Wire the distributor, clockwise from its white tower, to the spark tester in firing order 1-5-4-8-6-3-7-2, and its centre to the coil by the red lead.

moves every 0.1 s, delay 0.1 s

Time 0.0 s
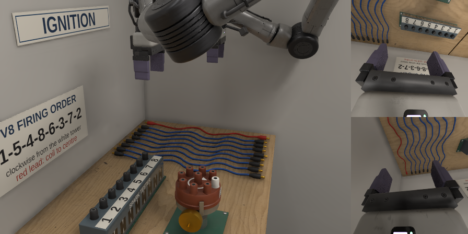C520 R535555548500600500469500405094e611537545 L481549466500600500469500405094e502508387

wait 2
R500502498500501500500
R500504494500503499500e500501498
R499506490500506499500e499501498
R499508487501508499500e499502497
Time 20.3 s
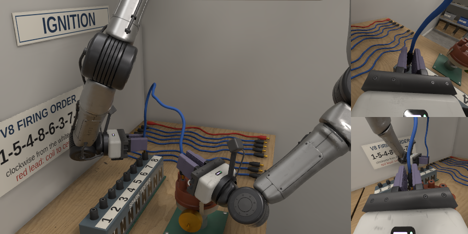C520 R503587416429475566568501573015e592542405 L476602472595509529529500404014e463531423

hold
hold
R499502500
hold
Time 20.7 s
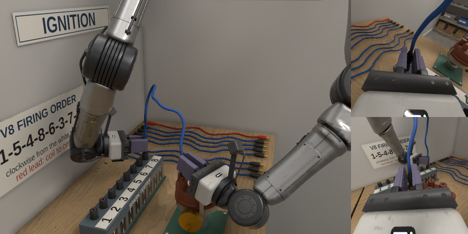C520 R503587416429475566568501573015e591542406 L477603472595508528529500404014e463532424

hold
R500502500
L499501500
R500505500 L499504500
R501508500 L499507499
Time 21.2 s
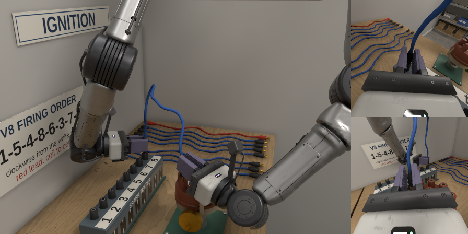C520 R502587416430475566569500573015e590542406 L477603472595508528529500404014e463532424

R503513500498499497500 L499507499499500502500
R505517500497499495500 L499508499498499503500
R507520498496499494500 L499508498498499504500
R509521496 L499507498
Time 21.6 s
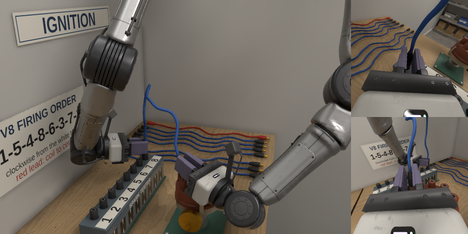C520 R501588418430474566569501573015e588542407 L477605472595509529529499404014e464533425

L499505498499500503500
R512516495
R510511494499499500500 L499503499500500502500
R508505493501499502500 L499501499500500500500
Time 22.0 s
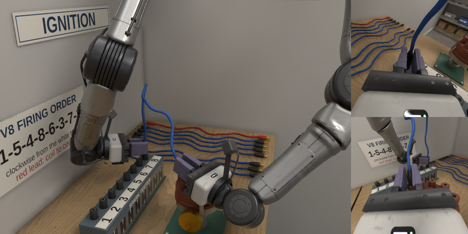C520 R501589418429477567569500573015e589542406 L477605472595509529529500404014e464533425

R508504493
hold
hold
hold
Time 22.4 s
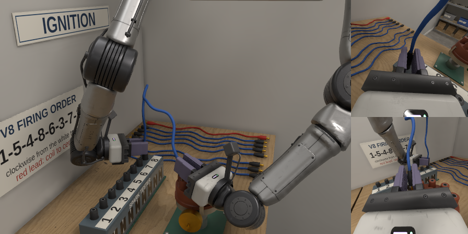C520 R501589417429475566568500573015e588543407 L477605472595508529529500404014e463533425

hold
R507503495
R508501494
R507500494
R505500495
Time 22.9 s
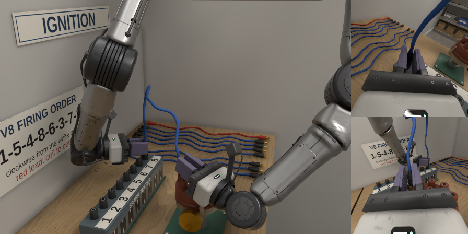C520 R502588417430474566568500573015e589543407 L477605472595508529529500404014e463533425

L499501499500500501500
hold
R501501499
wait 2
R499499501
